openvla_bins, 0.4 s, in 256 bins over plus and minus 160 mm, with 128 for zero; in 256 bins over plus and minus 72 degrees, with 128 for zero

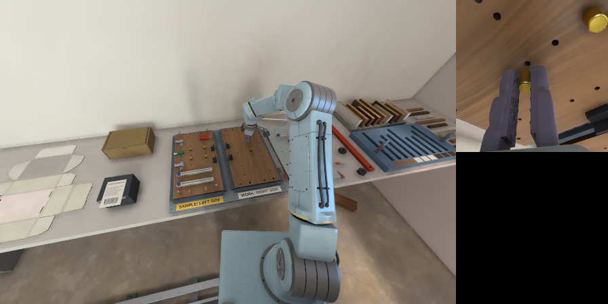R 112 -69 867, 0 65 76, -33 72 -61, 11. Base. Head 2 49. Camera 656, 0 -65 -76

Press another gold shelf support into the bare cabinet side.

128 131 131 128 128 128 0 128 128 128 128 128
